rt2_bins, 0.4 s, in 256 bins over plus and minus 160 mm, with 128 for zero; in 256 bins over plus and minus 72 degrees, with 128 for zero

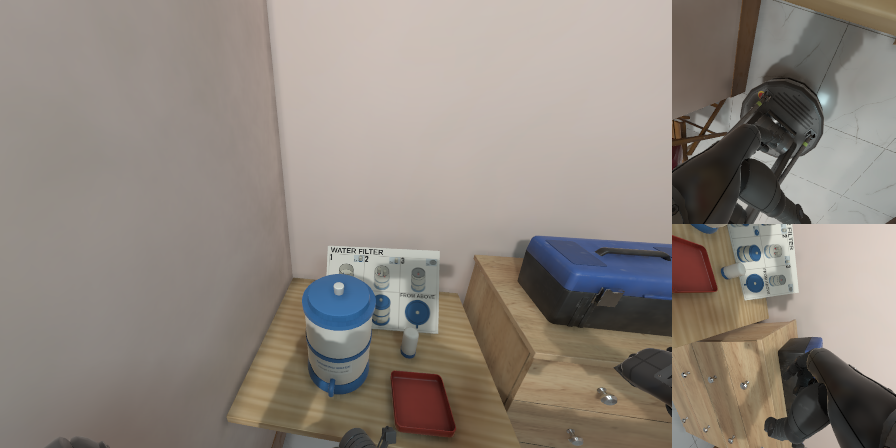R 505 -256 366, 43 -48 -76, 74 67 0, 37, tips 15 11 125, 15 83 126, 6 44 74, -10 40 67, -21 39 60. L 241 18 -18, -26 -83 -50, 12 -54 83, 96, tips 15 12 123, 21 -106 124, 4 -106 125, -13 -107 122, -28 -104 102. Base. Head 31 26. Camera 69 46 769, 77 47 -44, 52 -86 0

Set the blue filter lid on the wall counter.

0 128 128 128 128 128 128 155 128 128 128 128 128 128 128 128 128 128 128 128 128 128 128 128 128 128 128 128 128 0 128 128 128 128 128 128 128 128 128 128 128 128 128 128 128 135 130 143 128 128
